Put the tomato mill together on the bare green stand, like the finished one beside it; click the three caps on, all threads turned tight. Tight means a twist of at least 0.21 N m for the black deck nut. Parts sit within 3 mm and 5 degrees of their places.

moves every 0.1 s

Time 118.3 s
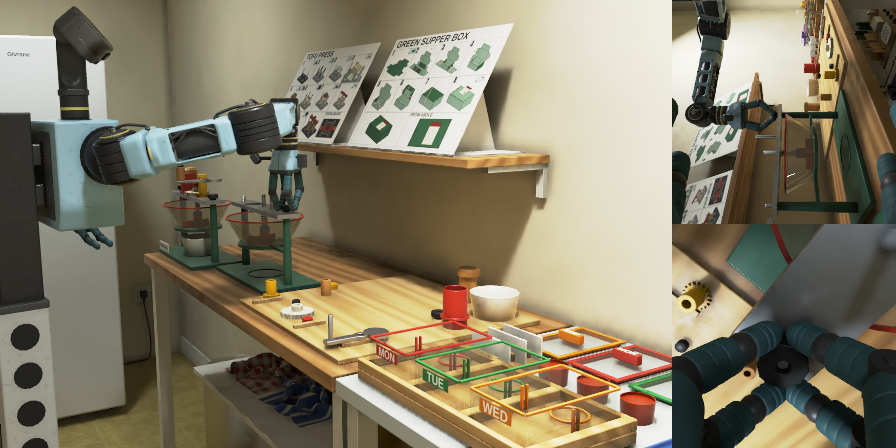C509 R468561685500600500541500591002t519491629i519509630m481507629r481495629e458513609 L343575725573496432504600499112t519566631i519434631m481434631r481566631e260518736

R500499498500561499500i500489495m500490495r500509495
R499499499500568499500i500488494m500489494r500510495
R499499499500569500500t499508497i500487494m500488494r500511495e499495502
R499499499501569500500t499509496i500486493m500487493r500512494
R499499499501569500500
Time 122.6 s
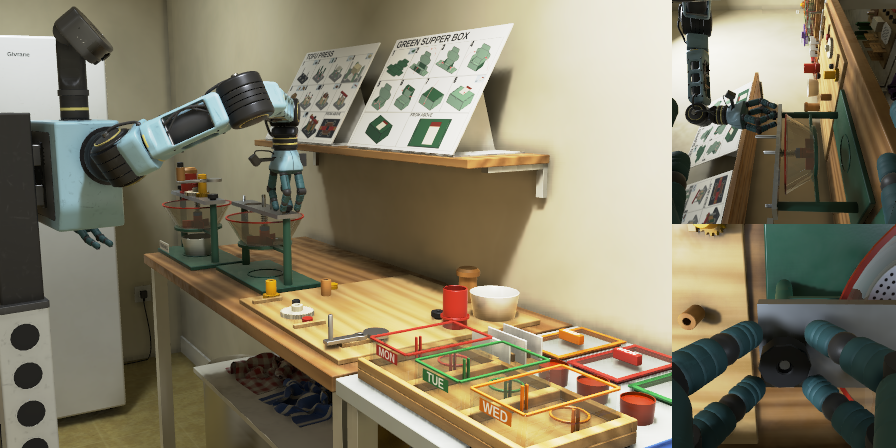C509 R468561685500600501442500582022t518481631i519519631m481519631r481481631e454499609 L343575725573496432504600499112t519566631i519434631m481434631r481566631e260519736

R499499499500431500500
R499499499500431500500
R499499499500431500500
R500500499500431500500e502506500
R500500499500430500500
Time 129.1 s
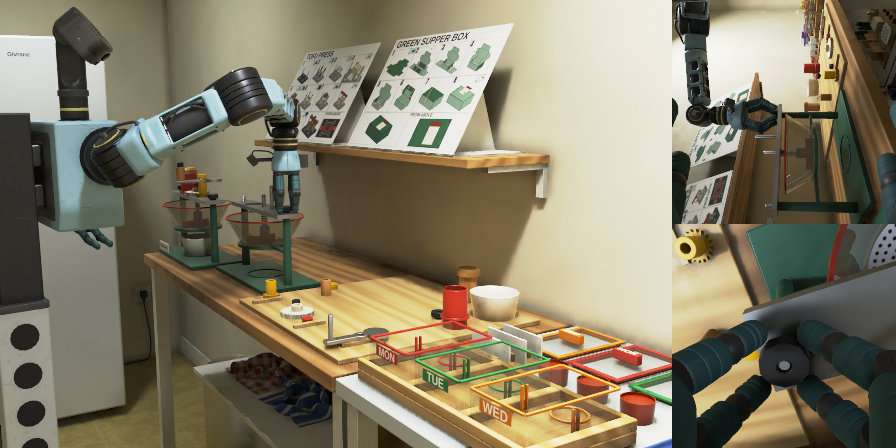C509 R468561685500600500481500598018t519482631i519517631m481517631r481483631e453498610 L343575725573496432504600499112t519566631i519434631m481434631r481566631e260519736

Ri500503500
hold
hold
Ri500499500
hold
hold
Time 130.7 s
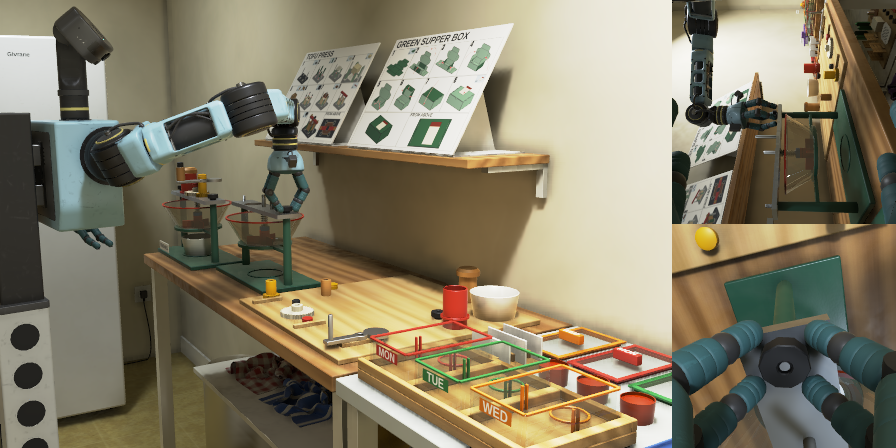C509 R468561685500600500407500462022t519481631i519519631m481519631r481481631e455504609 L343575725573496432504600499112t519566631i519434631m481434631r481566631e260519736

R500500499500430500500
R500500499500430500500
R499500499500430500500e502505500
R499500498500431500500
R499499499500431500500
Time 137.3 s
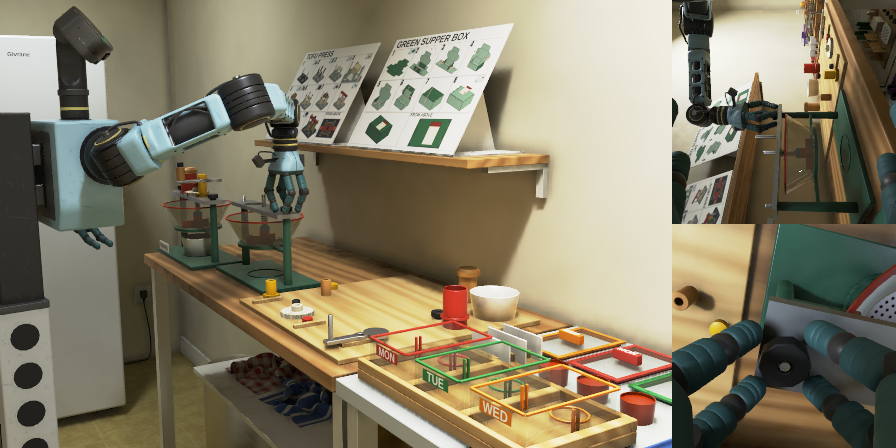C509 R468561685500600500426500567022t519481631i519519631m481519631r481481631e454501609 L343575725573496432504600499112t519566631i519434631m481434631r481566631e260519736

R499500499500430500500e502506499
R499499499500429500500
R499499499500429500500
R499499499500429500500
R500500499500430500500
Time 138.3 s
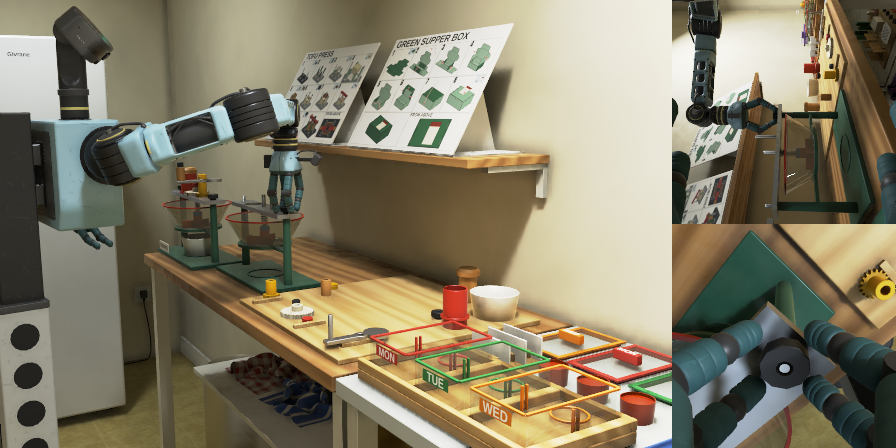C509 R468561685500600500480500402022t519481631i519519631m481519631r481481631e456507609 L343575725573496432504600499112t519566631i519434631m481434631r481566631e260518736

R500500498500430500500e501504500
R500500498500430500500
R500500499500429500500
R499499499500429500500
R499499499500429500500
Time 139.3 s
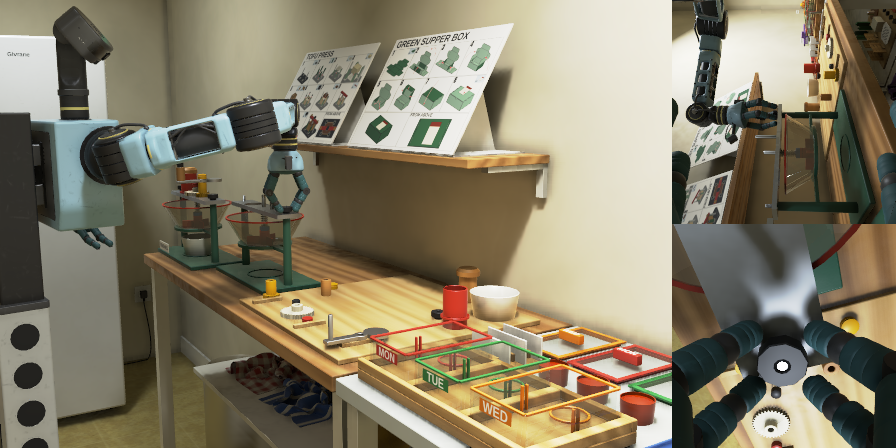C509 R468561685501600500594499533020t519482631i519518631m481518631r481482631e458511609 L343575725573496432504600499112t519566631i519434631m481434631r481566631e260519736

R499500499500475500500t500505500m500495500r500505500
Rt500505500i500495500m500495500r500505500
Rt500505500i500495500m500495500r500505500
Rt500505500i500495500m500495500r500505500
Rt500499500i500495500m500495500r500505500
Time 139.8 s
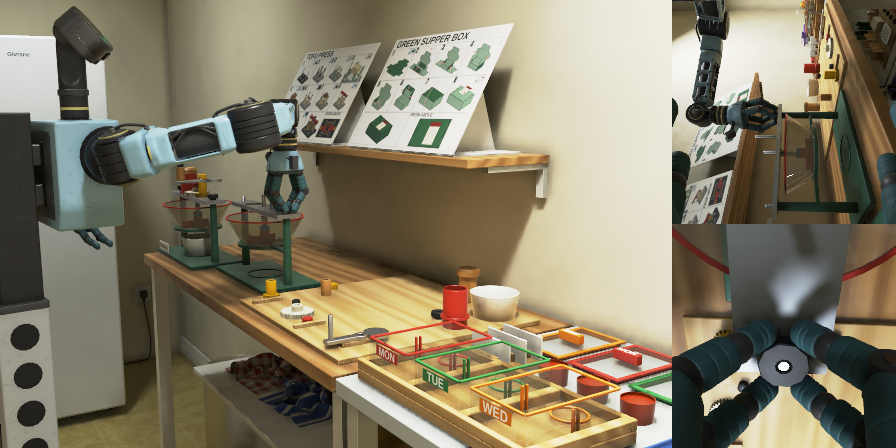C509 R467561685501600500585499553006t519489631i519511631m481511631r481489631e458512609 L343575725573496432504600499112t519566631i519434631m481434631r481566631e260519736

Ri500500499m500500499r500505500
Rt500508497i500490496m500490496r500510496
Rt500521490i500474485m500474485r500526484
R500499499500504500500t500526486i500467478m500466478r500533476
R500499499500523500500t499521487i500468476m500469477r500532475
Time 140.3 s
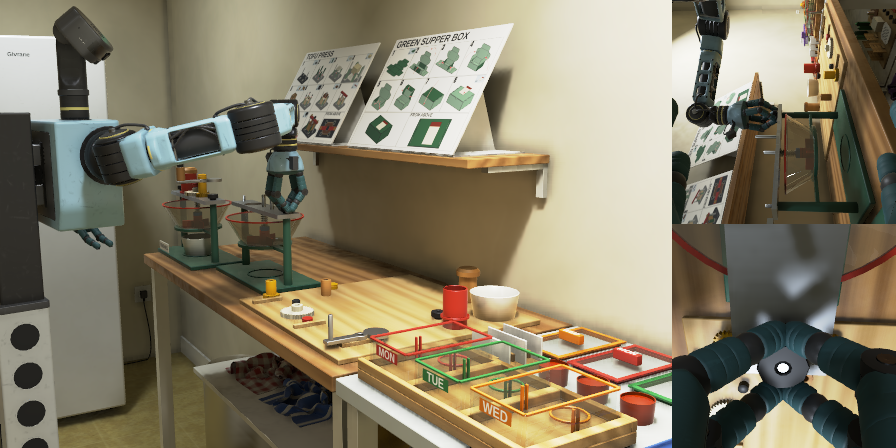C509 R468562685501600500586499552000t520498627i519505629m481505629r481494630e458512609 L343575725573496432504600499112t519566631i519434631m481434631r481566631e260519736

R500498498500545500500t499518488i500468475m500468475r500535473e499495501
R499498499500562500500t498519486i500465471m500469473r500536469
R499498499500568500500t498522484i500462466m500466469r500539465
R499498499501570499500e498493500
R500498499501570499500
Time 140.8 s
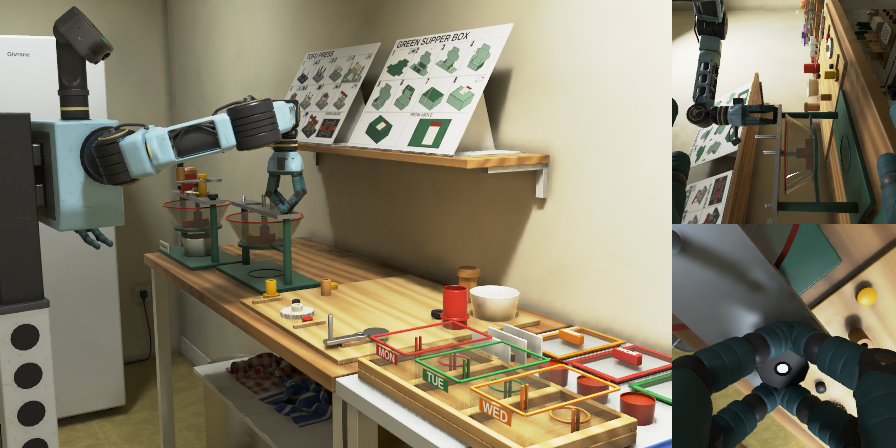C509 R468562685500600500596500472000t520500626i519505630m481501627r481495630e457511609 L343575725573497432504600499112t519566631i519434631m481434631r481566631e260519736

R500498499500570499500
R500498499500570500500t498521485r500540464
R500498499500570500500i500461464e498492501
R500498499501570500500
R500498499501570499500
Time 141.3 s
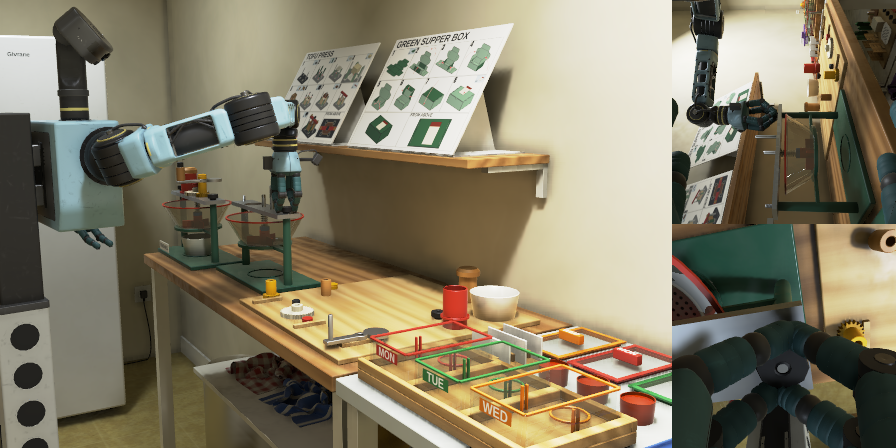C509 R467562685500600500524500403000t520500626i519506630m481501627r481494630e457508609 L343575725573496432504600499112t519566631i519434631m481434631r481566631e260519736

R501498499500570500500
R501498499500570500500
R501498499500570500500e498493501
R501498499500570499500
R501498499500570499500
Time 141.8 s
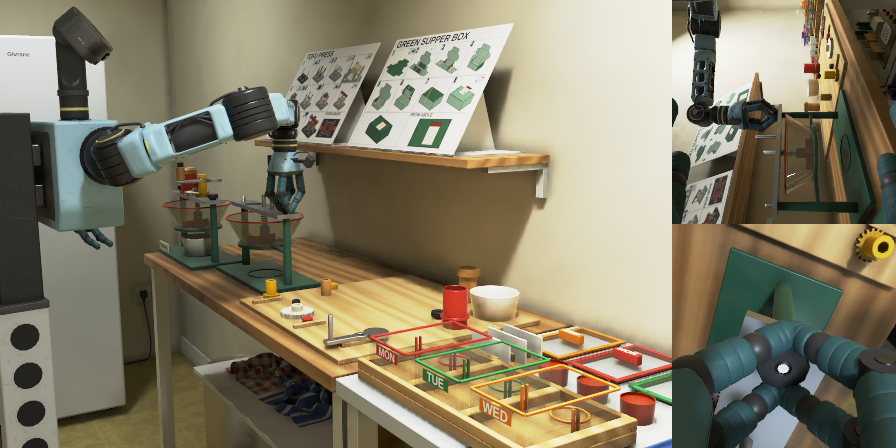C509 R467562685500600500428500431000t520500626i519506630m481501627r481495630e456506609 L343575725573496432504600499112t519566631i519434631m481434631r481566631e260519736

R501498499500570500500e497491501
R501498499501566500500
R501498498500547500500
R500498498500525500500i500460464
hold
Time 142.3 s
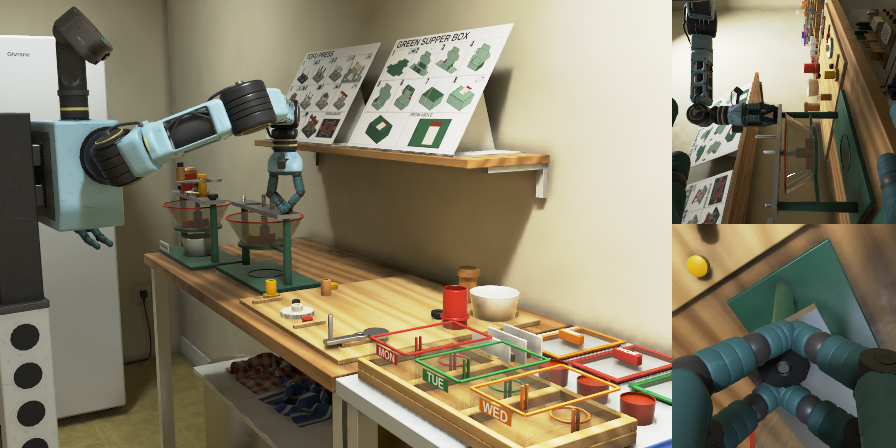C509 R467562685500600500400500505000t520500626i519506630m481501627r481495630e455503609 L343575725573496432504600499112t519566631i519434631m481434631r481566631e260519736

Ri500460463
hold
R500498498500503499500
R500498498500513499500
R500498498500525500500
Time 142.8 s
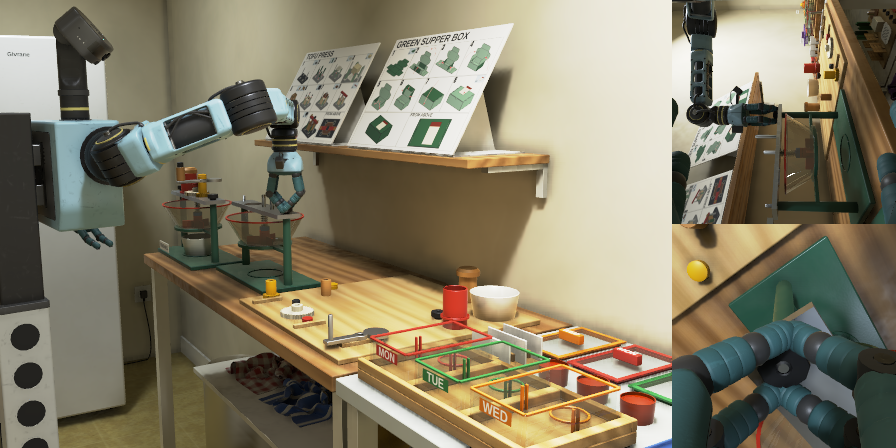C509 R467562685500600500401500511000t520499626i519506630m481501628r481496630e455503609 L343575725573496432504600499112t519566631i519434631m481434631r481566631e260519736

R500498498501534500500
R500498498501536500500m500465468
R500498498500526500500t498523484
R500499498500514500500m500462466r500536466
R499499499
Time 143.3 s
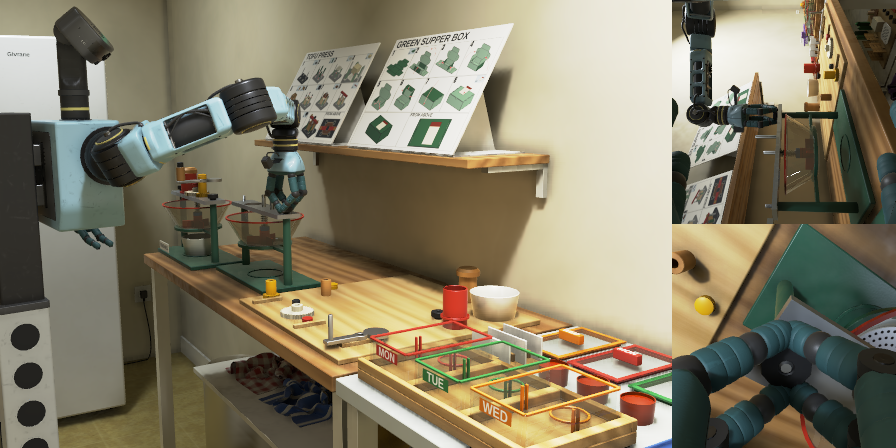C509 R468562685500600500413500549000t520498627i519506630m481506630r481500628e455502609 L343575725573497432504600499112t519566631i519434631m481434631r481566631e260519736

Rm500460464
Rr500533468
R499499499500504500500
R499499499500518500500e498494502
R499499499500532500500
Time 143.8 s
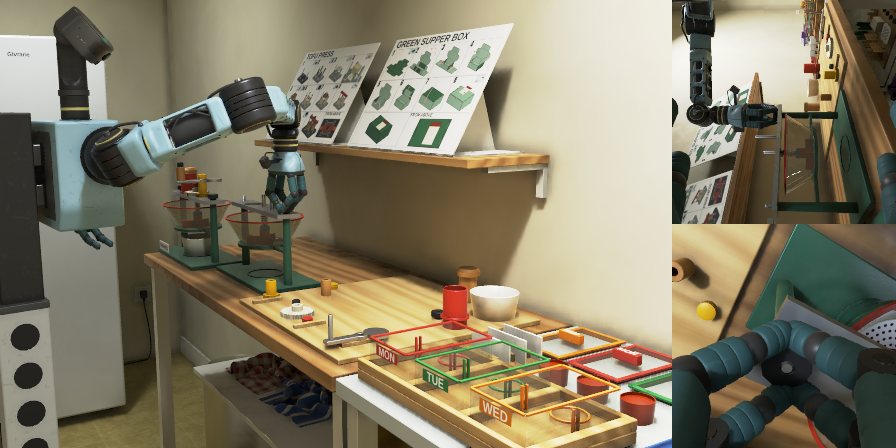C509 R468562685500600500418500558000t520498627i519506630m481508630r481501627e455502609 L343575725573497432504600499112t519566631i519434631m481434631r481566631e260519736

R499499499500530499500
hold
R499499500500507500500m500457462r500531470
R499499500500503500500r500530471
Rt498496505i500498501m500499500r500493505
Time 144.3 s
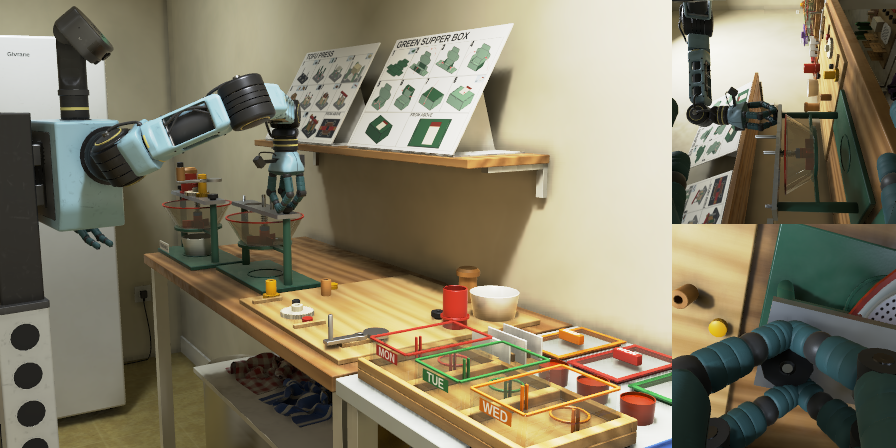C509 R468562684500600500432500573000t520498626i519506631m481510632r481503626e454500609 L343575725573497432504600499112t519566631i519434631m481434631r481566631e260519736

hold
R498499500500504500500
R499500500500517500500t498502499i500489494m500488495r500502499
R499500500500530499500t498515491i500472481m500470482r500518487
R499500500501528499500t498526481i500460463m500457465r500530472
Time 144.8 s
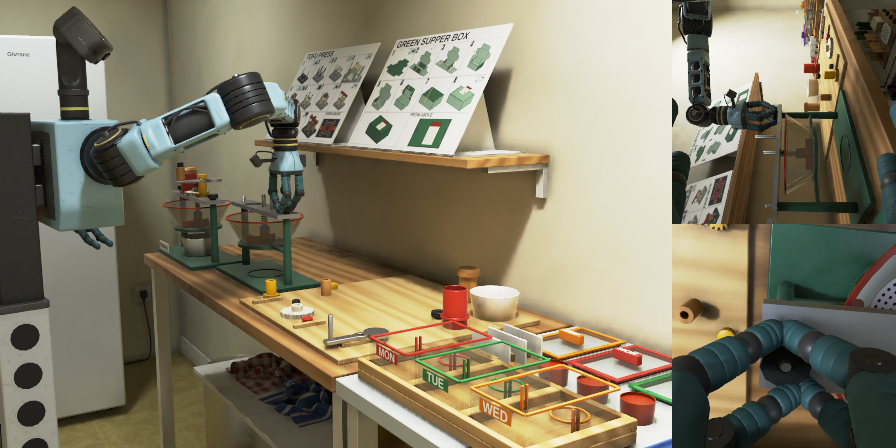C509 R468561685500600500448501586000t519494629i519503632m481511632r481505626e454500610 L343575725573497432504600499112t519566631i519434631m481434631r481566631e260519736

R499500499501518499500t499529479i500458458m500454459r500531468
R500500499t499528480i500459459r500531469
Rt499527481
hold
Ri500459460m500453460r500530471
Rt499518489i500469474m500462473r500520483
Rt499499498i500494492m500486491r500495499
Rt499486502i500515499m500506498r500476505
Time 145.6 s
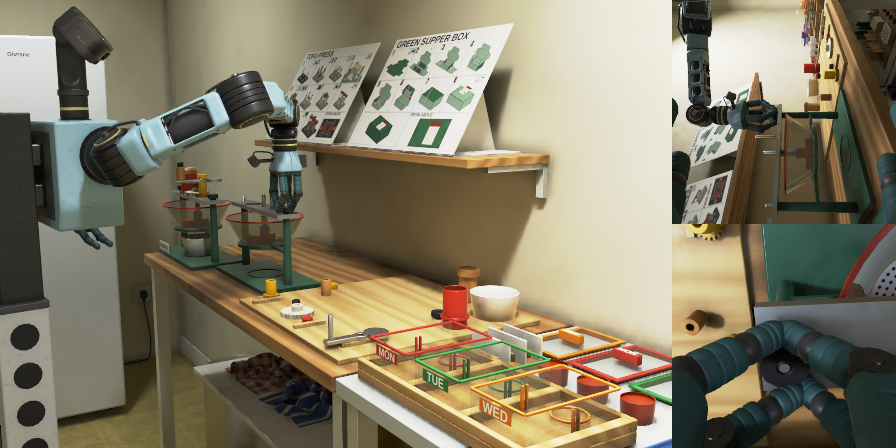C509 R467562685501600500456500590000t519494628i519503631m481513632r481505625e454499610 L343575725573496432504600499112t519566631i519434631m481434631r481566631e260519736

Rt499485503i500519500m500508499r500471506
Ri500523502r500467508
Rt500495501i500527503m500507501r500462509
Ri500512501m500503500r500464506
Ri500501500r500486502
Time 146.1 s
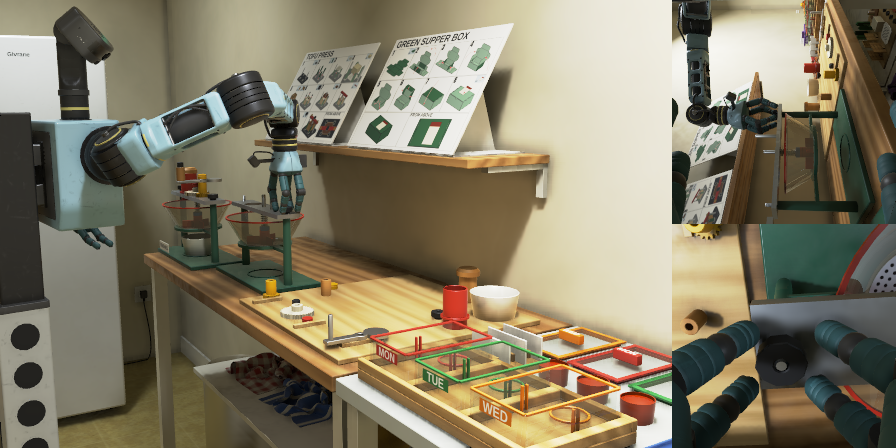C509 R468562685501600500457500590031t519479631i519526631m481521631r481472631e454499609 L343575725573496432504600499112t519566631i519434631m481434631r481566631e260518736

Ri500495500r500504500
Rr500511500
hold
Rr500506499
hold
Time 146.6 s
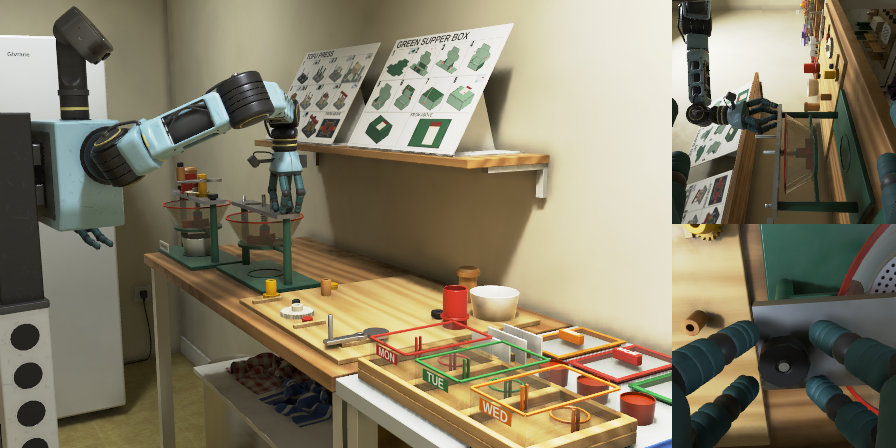C509 R468562685501600500457500591026t519479631i519521631m481521631r481477631e454499609 L343575725573496432504600499112t519566631i519434631m481434631r481566631e260519736

R499499498500496500500
R499499499500479500500t500505499i500493498m500492498r500508498
R500499499500460500500t500502500i500498500m500498500r500502500
R500500499500446500500t500507498i500490497m500490497r500510497
R500499499500440500500t500499501i500501501m500502501r500499501
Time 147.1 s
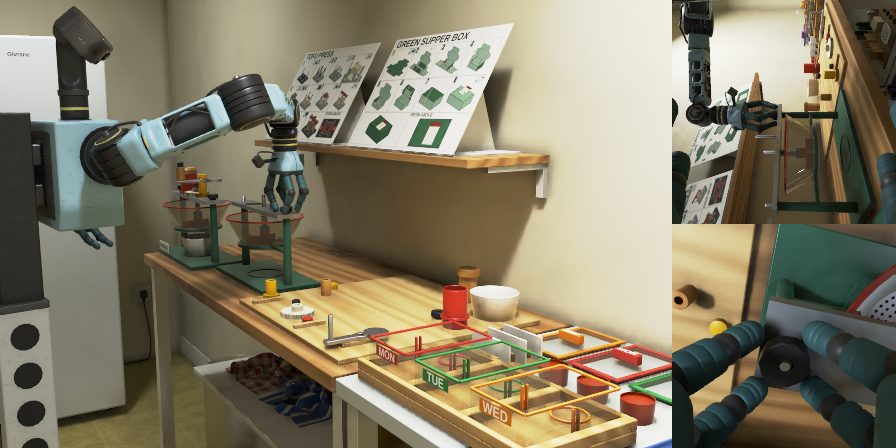C509 R468561685501600500427500568018t519483630i519517630m481517630r481483630e454501609 L343575725573496432504600499112t519566631i519434631m481434631r481566631e260519736

R499500499500438500500t500498501e502505500
R499499498500438500500
R499499499500438500500
R499499499499442500500t500505500i500496500m500496500r500504500
R500500499499459500500i500496500m500495500
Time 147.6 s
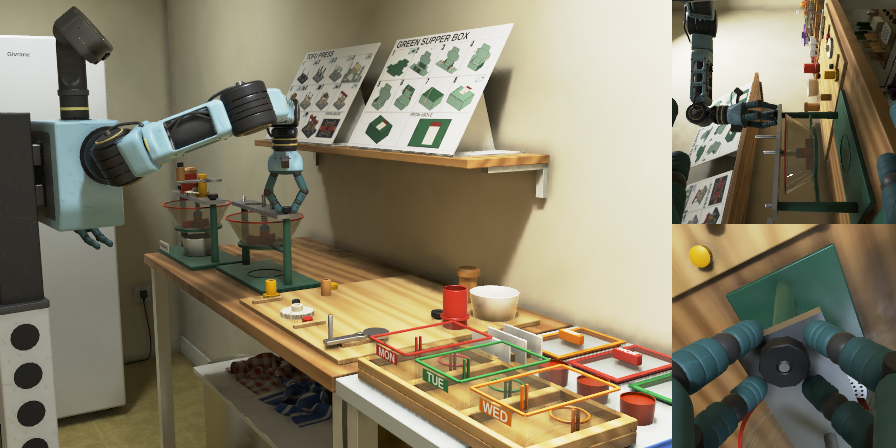C509 R467561685500600500401500484020t519482631i519518631m481518631r481482631e455504609 L343575725573496432504600499112t519566631i519434631m481434631r481566631e260519736

R500500499500479500500t500506500i500496500m500495500r500505500
Rt500506500i500496500m500495500r500504500
Rt500506500i500496500m500495500r500504500
Rt500506500i500496500m500495500r500504500
Rt500506499i500496500m500494499r500504500
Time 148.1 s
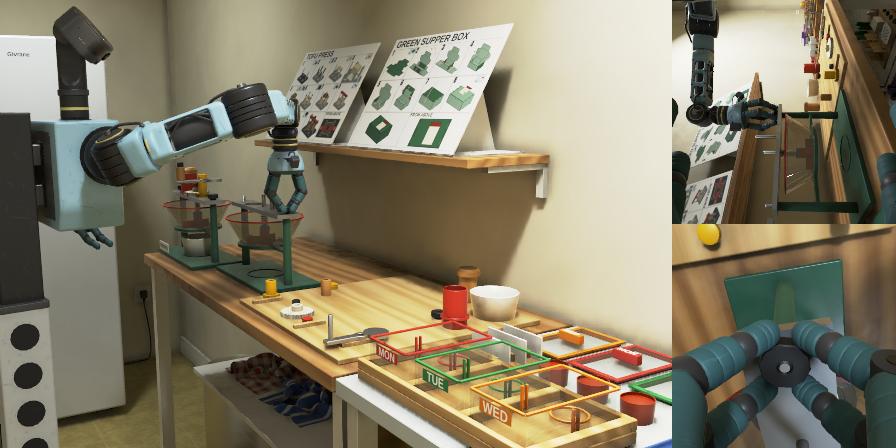C509 R468561685500600500406500466004t519491632i519512631m481512632r481489631e456504609 L343575725573496432504600499112t519566631i519434631m481434631r481566631e260519736

Ri500496500m500494499r500505500
Ri500496500m500494499r500505500
Rt500503500i500495500m500494500r500505500
Ri500495500
Rt500508496i500489495m500488494r500512494
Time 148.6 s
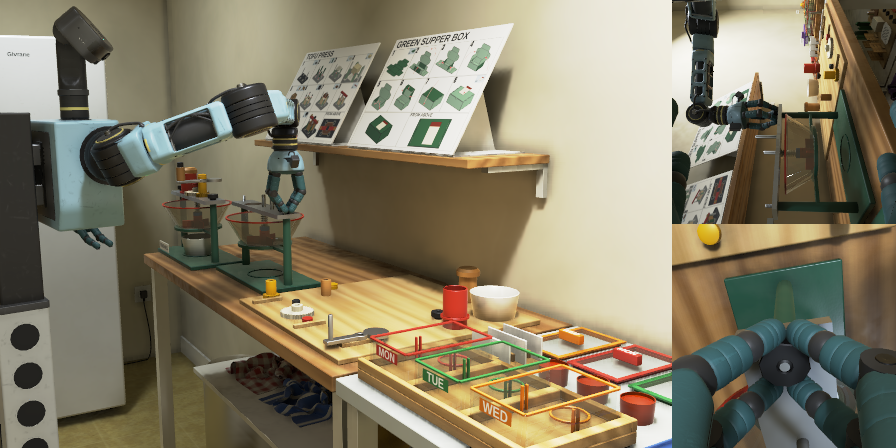C509 R468561685500600500406500466000t519494632i519509632m481509633r481492632e456504609 L343575725573496432504600499112t519566631i519434631m481434631r481566631e260519736

Rt499521488i500470482m500469481r500530481
Rt499530478i500458465m500458464r500542464
R499499498500503500500t499529478i500457461m500457460r500543460
R499498498500523500500t498526480m500462464r500541462
R499498498500542500500t498525481e497493500
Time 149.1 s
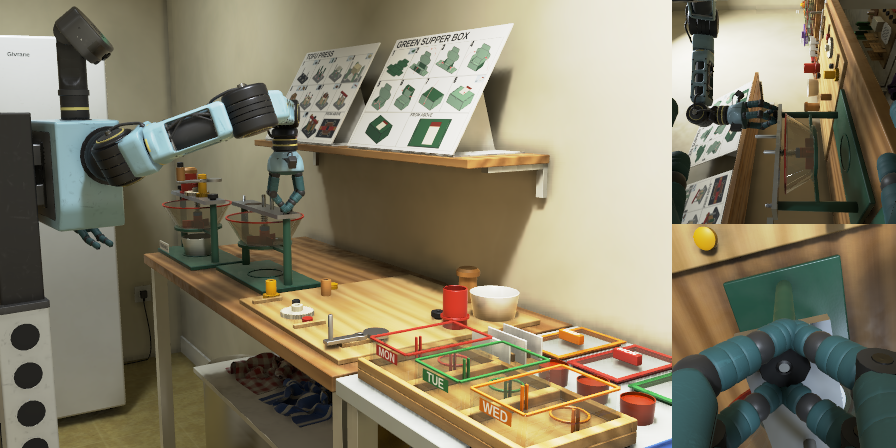C509 R467562685500600500402500479000t521501628i519506631m481503630r481497630e456504609 L343575725573496432504600499112t519566631i519434631m481434631r481566631e260519736

R500499498500539500500
R500499498500523500500m500459462
hold
Ri500457460m500458461
hold
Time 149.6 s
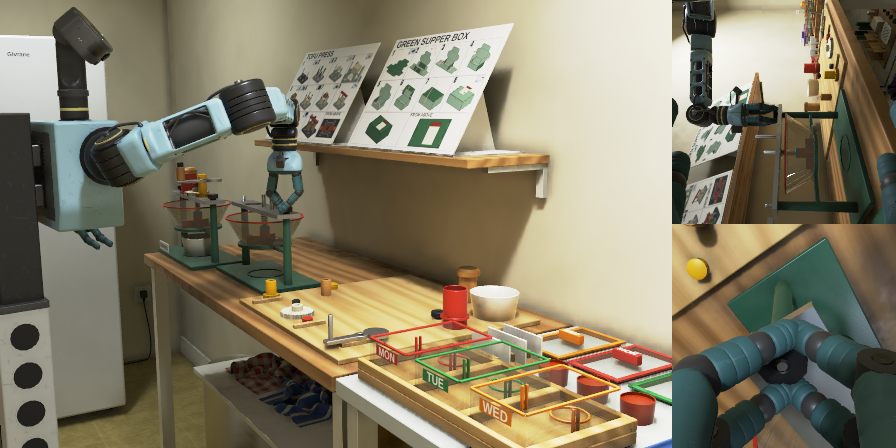C509 R467561685500600500400500506000t521502627i519507632m481506631r481500629e455503609 L343575725573496432504600499112t519566631i519434631m481434631r481566631e260519736

R501500498501503500500t498523482r500537464
R501500498501515499500t498524482i500456459m500457460
R501500498500525499500
R501500498500524500500m500456459r500536465
hold
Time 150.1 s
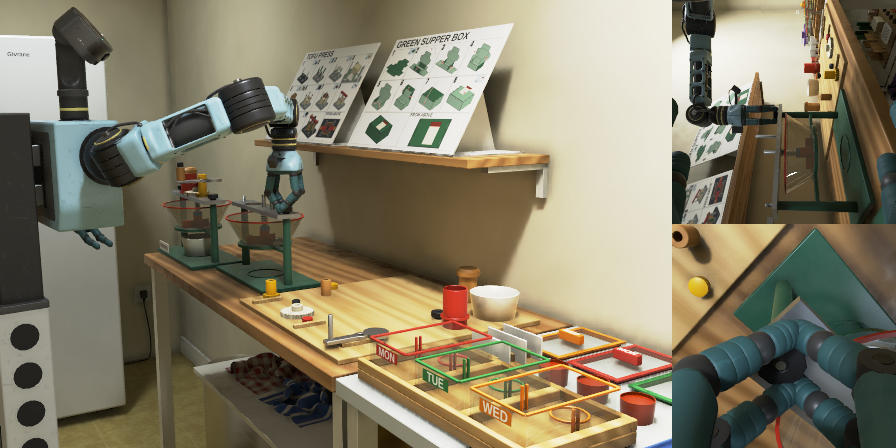C509 R467561685500600500404500529000t521502627i519508632m481508633r481502627e455502609 L342575725573496432504600499112t519566631i519434631m481434631r481566631e260519736

Rm500455458r500534467
R501500497r500533468
hold
Rt498523483i500456460m500454459r500533470
Rt498514490i500465473m500463472r500523482
Rt498494500i500490491m500488491r500498498
Rt498480504i500510498m500509498r500479504
Rt498478504i500513499m500511498r500476505
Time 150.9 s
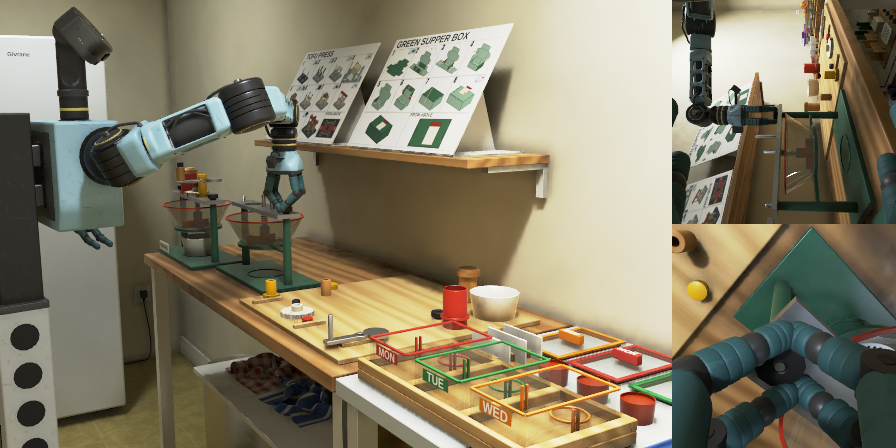C509 R467562685500600500405500531000t520497627i519507629m481512631r481501625e455502609 L342575725573496432504600499112t519566631i519434631m481434631r481566631e260519736

Rt499478504i500517502r500476506
Rt498483502i500509501m500506500r500475506
R503502496500500500500t499492501i500503501r500474506
Rt500501500r500487502
Rt500505500r500500501
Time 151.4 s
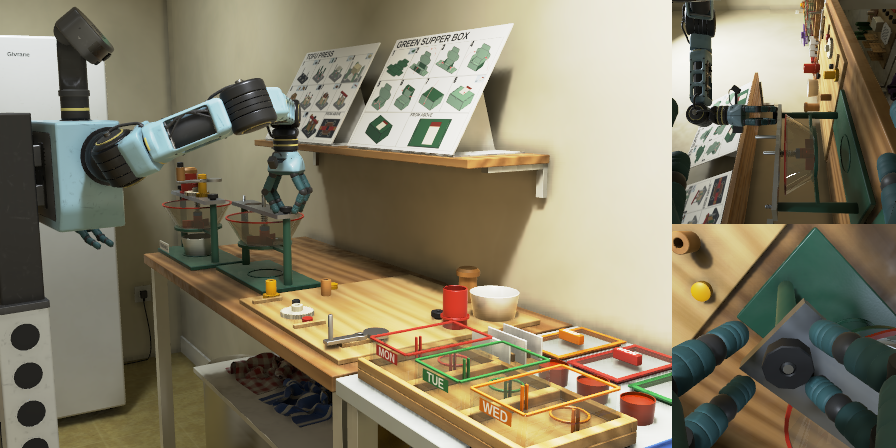C509 R468562684500600500405500531031t518474631i519522631m481521631r481473632e455502609 L343574725573497432504600499112t519566631i519434631m481434631r481566631e260519736

Rt500505500r500506500
hold
Rr500503499
hold
R500498498
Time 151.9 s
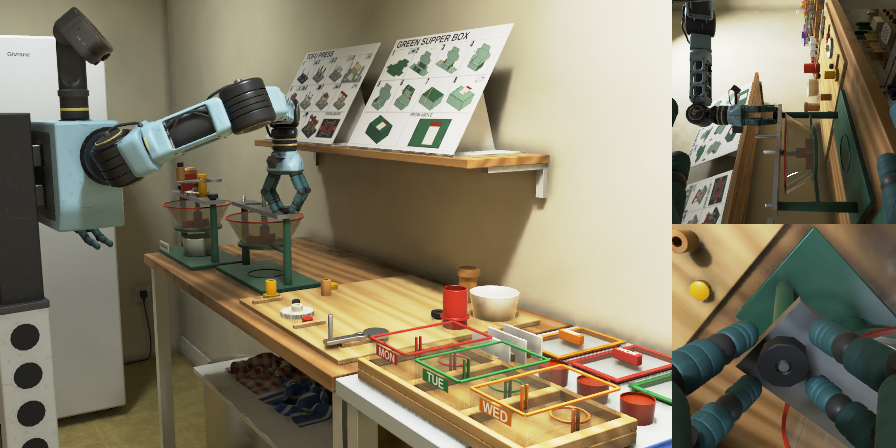C509 R467562685500600500405500531026t518479631i519521631m481521631r481479631e455502609 L343575725573496432504600499112t519566631i519434631m481434631r481566631e260519736

R500491496
R502483493t500496500i500504500m500504501r500496500
R509482480m500504500
R516486466r500497500
R523492453m500502500
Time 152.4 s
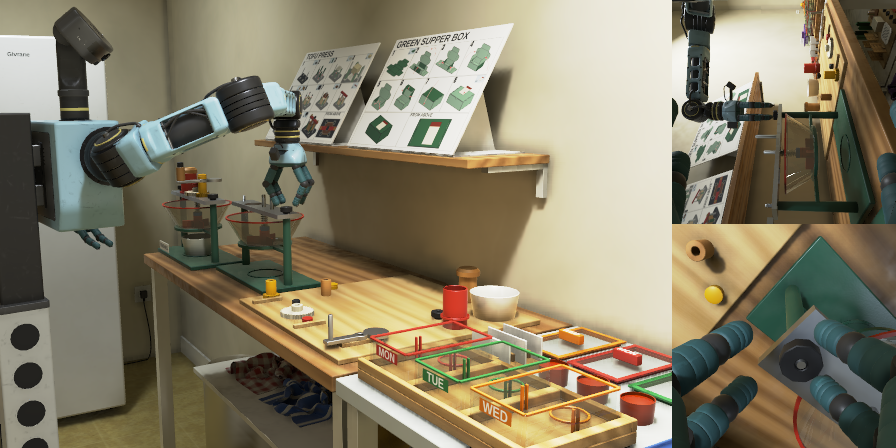C509 R470556679501600501405500531033t518475631i519525632m481524631r481475631e454502604 L343575725573496432504600499112t519566631i519434631m481434631r481566631e260519736

R526496446
R527499444e491511459
R526500445
R521500454
R516500465
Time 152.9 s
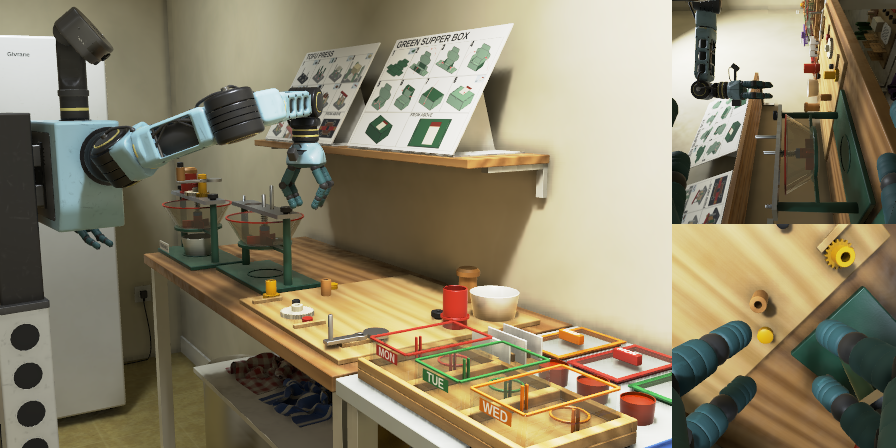C509 R482555657500600501405500531034t518475631i519525632m481525631r481475631e450507587 L343575725573497432504600499112t519566631i519434631m481434631r481566631e260519736

R509500479
hold
hold
hold
hold
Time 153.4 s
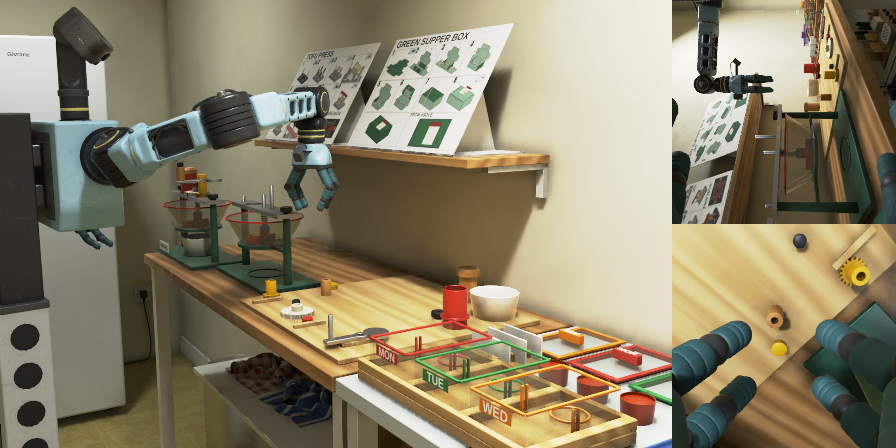C509 R484555652500600500405500531034t518475631i519525632m481525631r481475631e449508584 L343575725573497432504600499112t519566631i519434631m481434631r481566631e260519736

hold
hold
R499500500
hold
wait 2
B500499501
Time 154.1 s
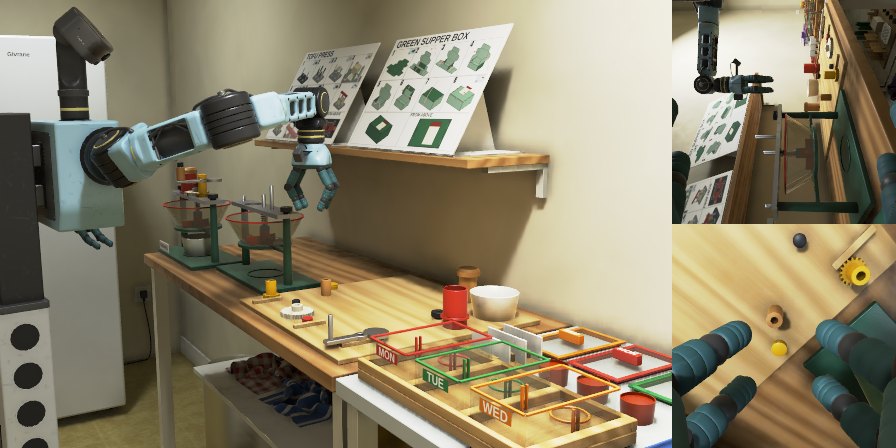C509 R484556652500600500405500531034t518475631i519525632m481525631r481475631e449508584 L343575725573497432504600499112t519566631i519434631m481434631r481566631e260519736

R499499499 B501495510
B503487527
B505479545
B507473557
B507471561
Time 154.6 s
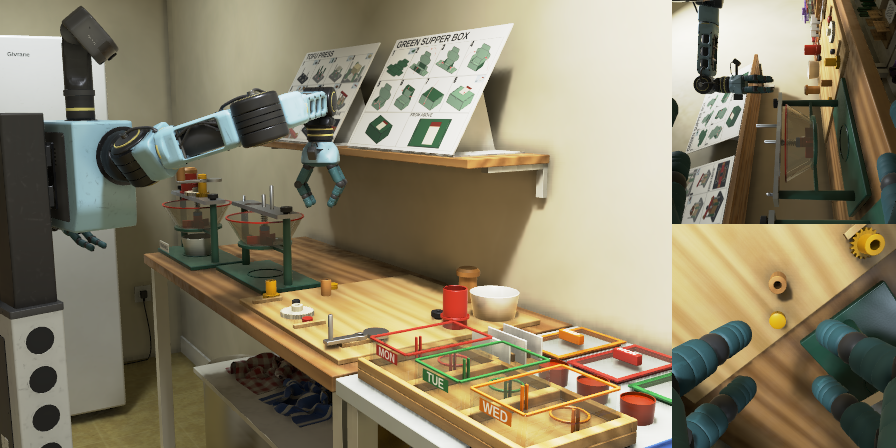C509 R490555665501600500402500517034t518475631i519525632m481525631r481475631e463508591 L340575718582496443504600500112t519566631i519434631m481434631r481566631e257519721

B507473556
B505479544
B503487527
hold
hold
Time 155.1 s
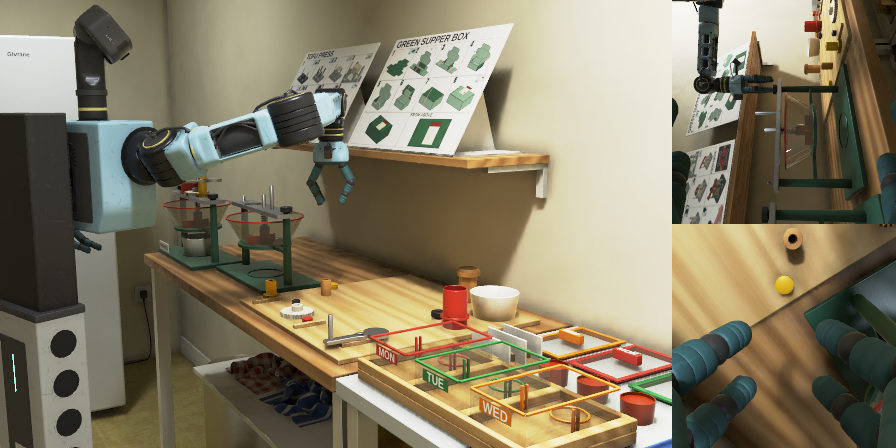C509 R494556676500600500400500506034t518475631i519525632m481525631r481475631e477508602 L339574712588497452504600500112t519566631i519434631m481434631r481566631e256519702

hold
hold
hold
hold
hold
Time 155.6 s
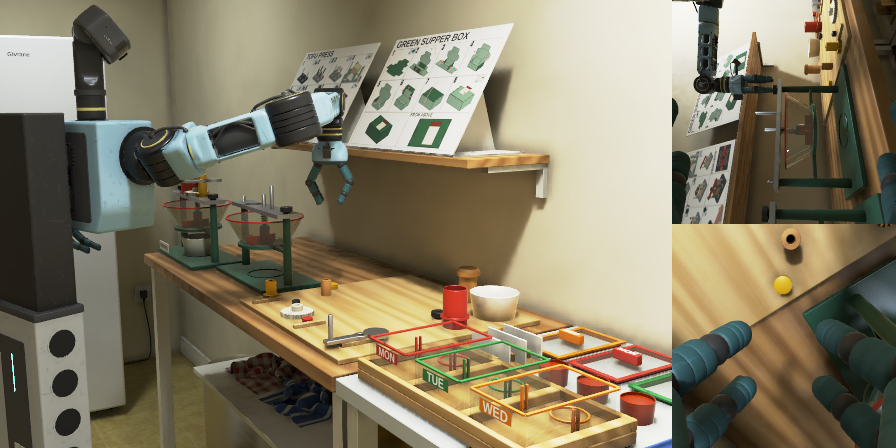C509 R494555676500600500400500506034t518475631i519525632m481525631r481475631e477508602 L339575712588497452504600500112t519566631i519434631m481434631r481566631e256519703

hold
R503504492500499500500
R509510483500498500500
R518518470500496500500
R524524460500495500500
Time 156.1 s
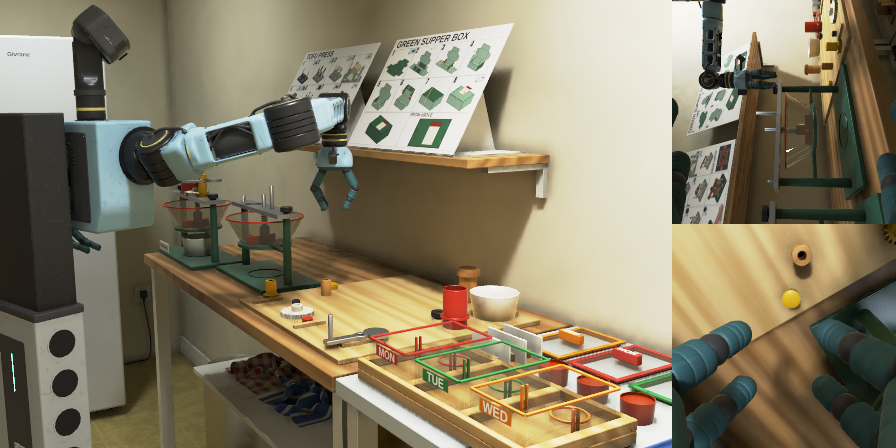C509 R498559670500600500400500503034t518475631i519525632m481525631r481475631e477511598 L339575712588496452504600500112t519566631i519434631m481434631r481566631e256519703

R528528453500494500500
R528529451500494500500
R529529451500494500500
R528529452500494500500
R529529452499494499500
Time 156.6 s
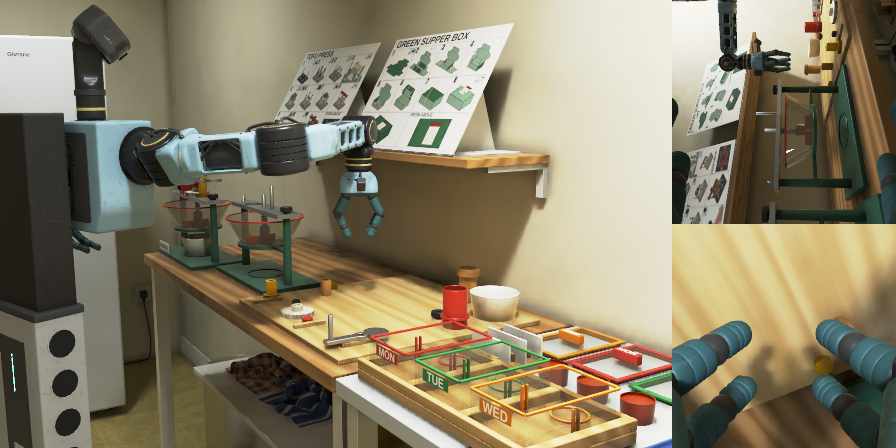C509 R511572650499600501400499494034t518475631i519525632m481525631r481475631e473521584 L339575712588497452504600500112t519566631i519434631m481434631r481566631e256519703

R529530451499494499500
R529530451499494499500
R529530452500494499500
R529529452500494499500
R531529453499494499500
